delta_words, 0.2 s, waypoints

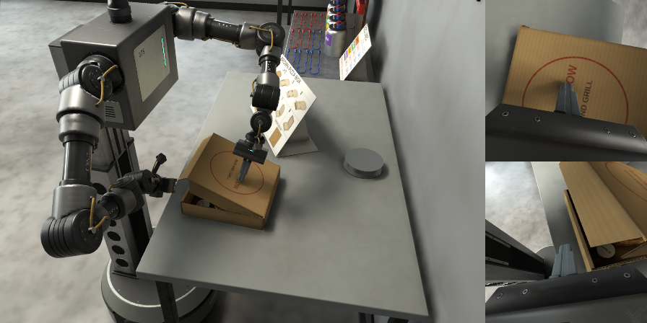R -248 915 1030, 30 64 71, 94 -7 -33, 0. L -6 899 1044, -32 88 -35, -94 -24 25, 0. Base. Camera 1022, 0 62 78, 100 0 0

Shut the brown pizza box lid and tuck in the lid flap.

R right 11 away 30 tipaway 0 L left 3 down 5 away 1 B500500500
